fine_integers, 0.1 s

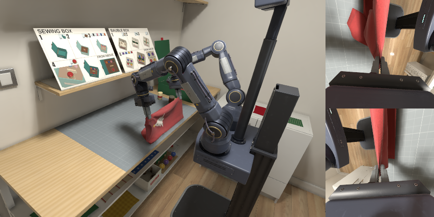R 431 -169 164, -34 1 -94, 94 -2 -34, 6. L 439 209 164, -34 1 -94, -94 1 34, 4. Base. Camera -66 980 684, 43 -79 -45, -85 -52 9
43111,-16863,16356,-20474,-20119,3576,575,43857,20878,16401,20164,-20496,-3657,404,0,0,0

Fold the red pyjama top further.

43145,-16809,15888,-20345,-19997,3750,720,43892,20932,15931,20054,-20380,-3865,113,4,-4,0
